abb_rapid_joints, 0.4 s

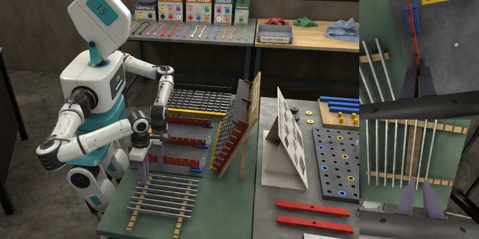R joints 91 87 -78 116 -84 102 35, 349 -421 162, 0 0 -100, -8 -100 0, 18. L joints 85 -17 -94 72 86 -86 85, 359 -167 43, 0 1 -100, 8 100 1, 5. Torso joints 368. Base. Camera 643 -1403 1082, -13 83 -54, 99 14 -2
T_ROB_R: MoveAbsJ [91.4,87.1,-78.2,116.5,-84.0,101.8,34.8], vmax, fine, tool0;
T_ROB_R: g_MoveTo 17.5;
T_ROB_L: MoveAbsJ [84.5,-17.1,-94.1,72.3,86.0,-86.5,85.2], vmax, fine, tool0;
T_ROB_L: g_MoveTo 4.9;
Set_torso [368.5];
Set_base [0.0,0.0,0.0];

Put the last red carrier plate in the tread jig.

T_ROB_R: MoveAbsJ [91.4,87.1,-78.2,116.5,-83.9,101.8,34.8], vmax, fine, tool0;
T_ROB_L: MoveAbsJ [85.1,-16.2,-94.6,75.4,84.0,-85.3,87.5], vmax, fine, tool0;
T_ROB_L: g_MoveTo 0.0;
Set_base [0.0,0.1,0.0];
